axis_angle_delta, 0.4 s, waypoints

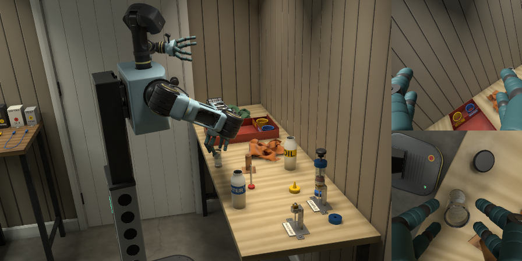R 362 74 91, 0 1 -100, 94 33 0, 47, tips 19 -30 131, 19 33 132, -19 32 132, -19 -31 131. L 369 390 515, 88 -47 -7, -46 -78 -43, 112, tips 19 66 131, 19 -66 131, -19 -66 131, -19 66 131. Base. Camera -206 -1568 902, 26 89 -38, 95 -30 -8

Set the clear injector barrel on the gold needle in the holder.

right position: 0.0 0.0 -1.4; rotation: 0.62 -0.78 -0.05 0.2; gripper: 1.0; thumb: 0.0 1.9 0.0; index: 0.0 -2.0 0.0; middle: 0.0 -2.0 0.0; ring: 0.0 1.9 0.0
left position: 0.0 0.0 0.0; rotation: 0.57 -0.82 -0.08 0.1
base: 0.0 0.0 0.0
